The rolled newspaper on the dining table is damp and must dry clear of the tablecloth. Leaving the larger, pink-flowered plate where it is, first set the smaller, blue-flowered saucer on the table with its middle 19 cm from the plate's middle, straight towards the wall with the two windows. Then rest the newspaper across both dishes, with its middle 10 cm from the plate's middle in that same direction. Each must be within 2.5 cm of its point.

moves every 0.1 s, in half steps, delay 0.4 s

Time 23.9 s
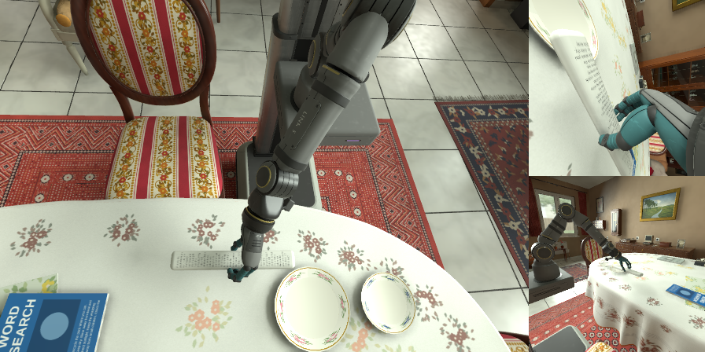C562 R509648275453588491507494400035t513512604i517559605m503560605e559556354

R627510466
R627514466500498500500
R627516466
R626520466500498500500
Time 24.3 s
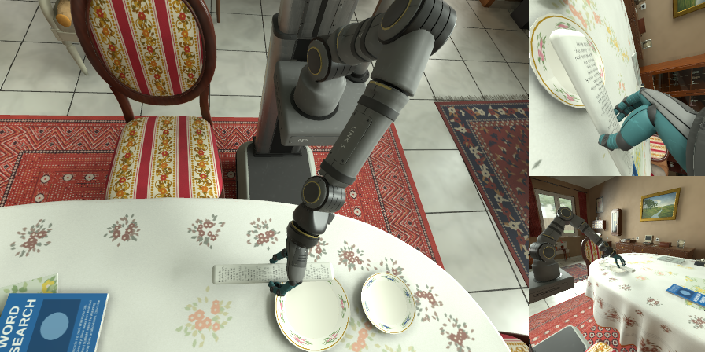C562 R528648269453588491508494400035t513512604i517559605m503560605e571559354

R622522467
R610524470
R595522475498498501500
R570518481
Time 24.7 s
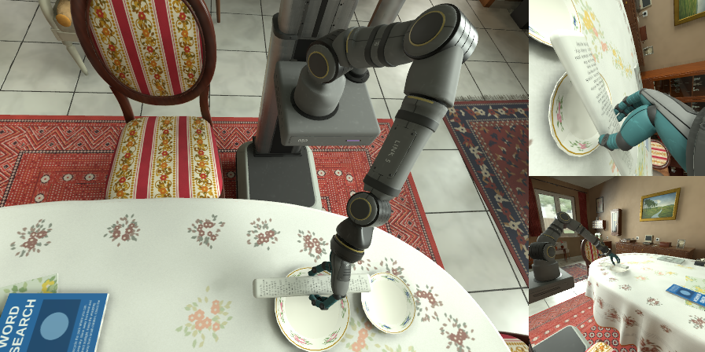C562 R553650262453588490509494401035t513512604i517559605m503560605e589567355

R546514488
R525508491
hold
hold
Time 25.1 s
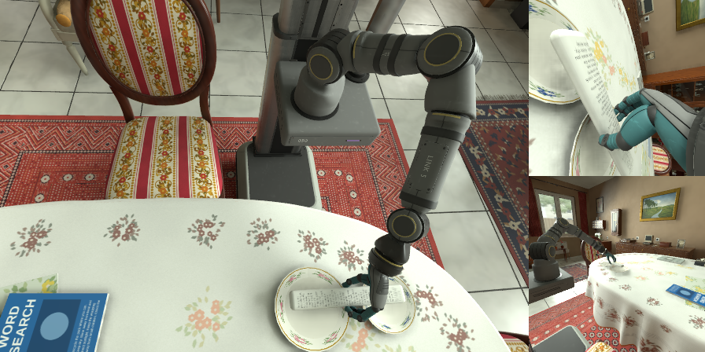C562 R570654258453588490510494401035t513512604i517559605m503560605e596573355

R498502501
hold
hold
hold
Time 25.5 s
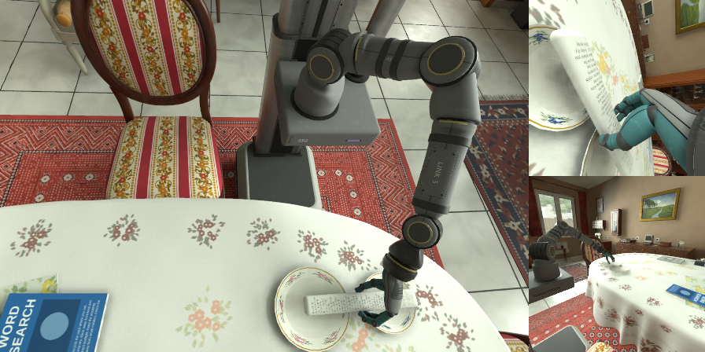C562 R576655256453588489510494401035t513512604i517559605m503560605e598577354

hold
R496500499
hold
hold
R498502501
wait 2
R498512499t500522495
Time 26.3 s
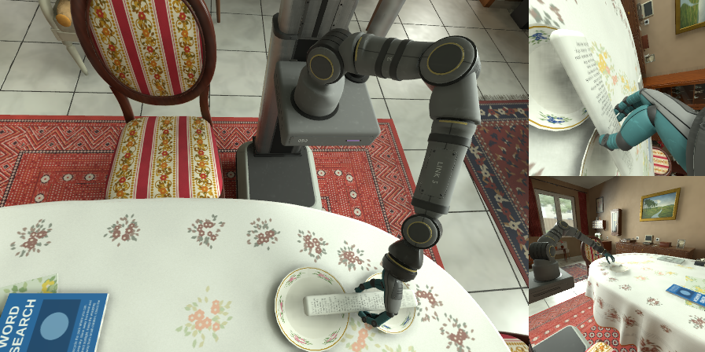C562 R576655256453588489511494401035t513512604i517559605m503560605e598576354

R497522497502500499500
R497528497
R497524497
R498520499
R499516498t501516497i500490497m500494498
R500512500t500506499i500497499m500498499
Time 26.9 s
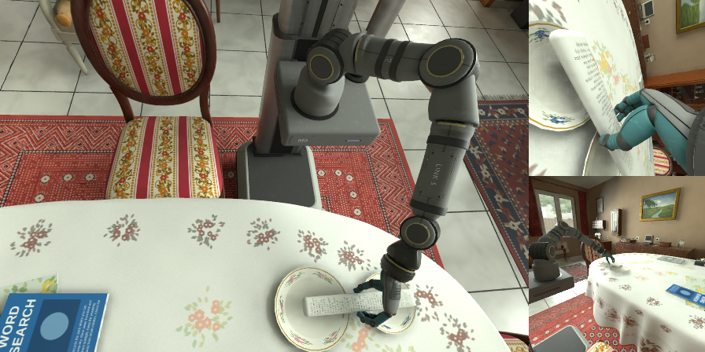C562 R576657256453588490510494401035t512512604i517559605m503560605e598577354

R500508500t500499500i500501500m500501500
Rt500499500i500502500m500502500
Rt500499500i500502500m500502500
Rt500498500i500502500m500502500
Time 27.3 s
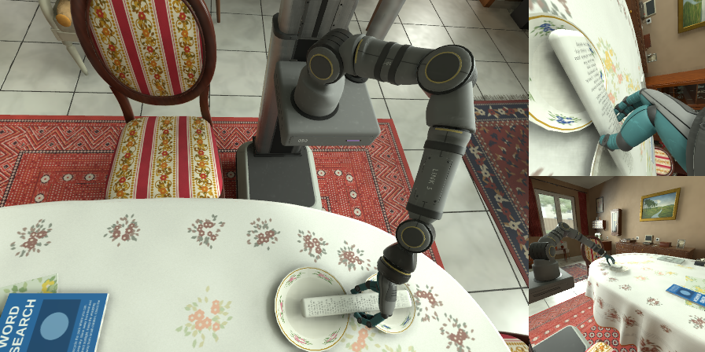C562 R575660255453588490510494401035t512511604i517559605m503560605e599580352

Rt501495500i500507500m500507500
Ri500508500m500507500
Rt501499500
Rt500502500
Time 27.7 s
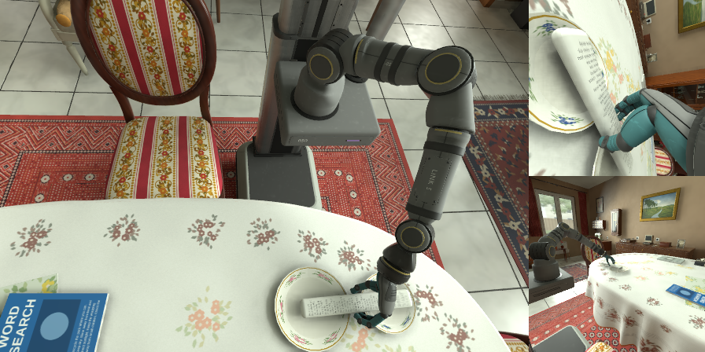C562 R576661255453588490510494401040t512510604i517562605m503562605e599580352

Rt500503500
hold
hold
hold
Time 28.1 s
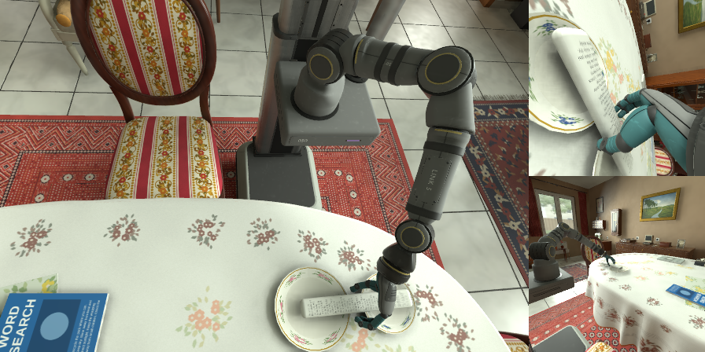C562 R576661255453588490510494401049t513508604i517570605m503569605e599580352

R498496501t500495500i500505500m500506500
R498486501t500489500i500511500m500511500
R498468501t500484500i500516500m501516500
R498450501t500485499i500514499m501515500
R498428507
R496414516i500503499m500505500
R493404529
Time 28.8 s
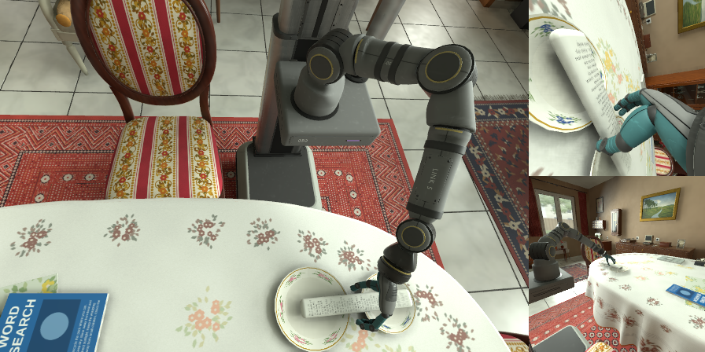C562 R575659255453588490510494401063t512502605i517577605m503577605e598579353

R493402537
R494414539
R493428537
R495448526
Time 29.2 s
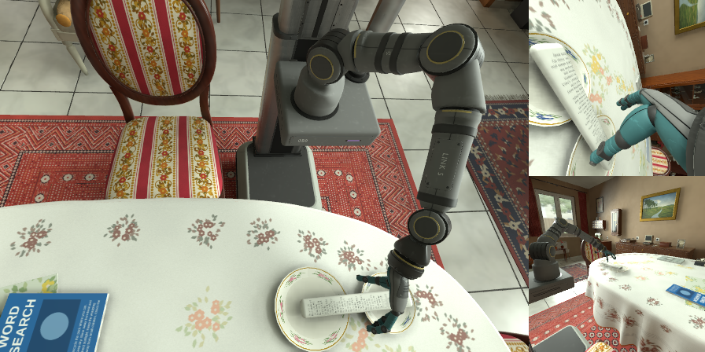C562 R575647257453588490511494401081t512490603i518588605m504589605e596572356

R494466518
R498482509
hold
hold
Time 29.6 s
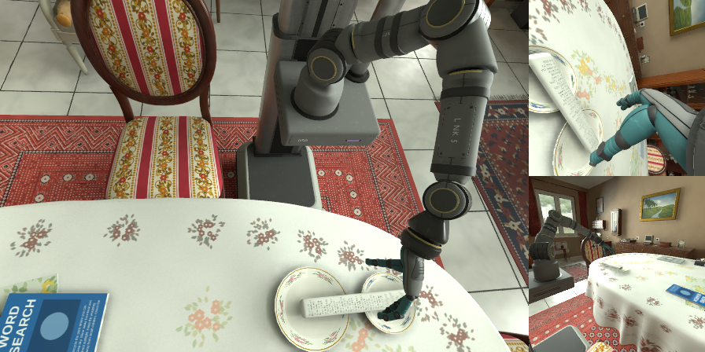C562 R574632264454588490511494401081t512490603i518588605m504590606e592561365

hold
hold
hold
hold
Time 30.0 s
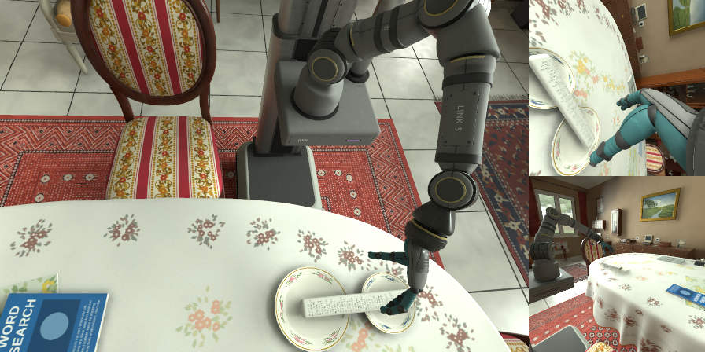C562 R574628265454588490510494401081t512490603i518588605m504590606e591558368

hold
hold
hold
hold
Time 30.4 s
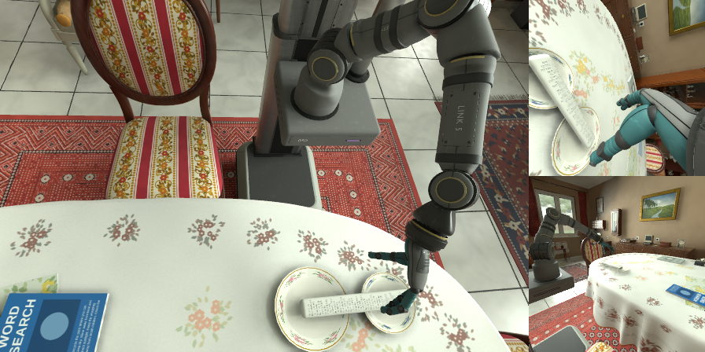C562 R574628265453588490510494401081t512490603i518588605m504590606e591559368

hold
hold
